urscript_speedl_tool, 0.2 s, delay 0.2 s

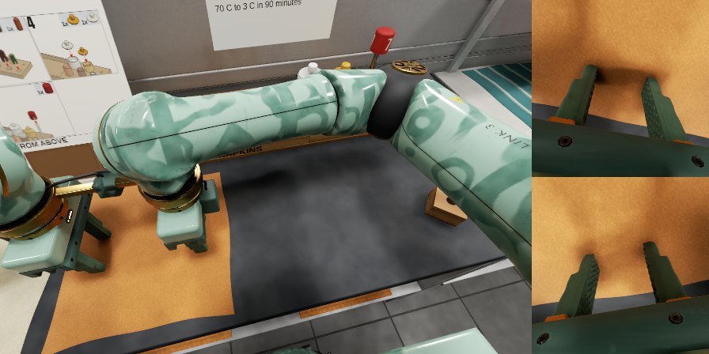R -109 372 158, 0 100 -1, -20 1 98, 44. L -262 372 127, 0 100 0, 20 0 -98, 44. Base. Head -12 54. Camera 385, 0 81 58, 100 0 0

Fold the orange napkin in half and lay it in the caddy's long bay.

speedl(in_tool([0.000, 0.000, 0.000, 0.00, 0.00, 0.00]), a=5) # right
rq_move(165) # right
speedl(in_tool([-0.001, 0.000, -0.004, 0.00, 0.00, 0.00]), a=5) # left
rq_move(170) # left
set_base([0.000, 0.000, 0.00])
set_head([0.00, 0.00])
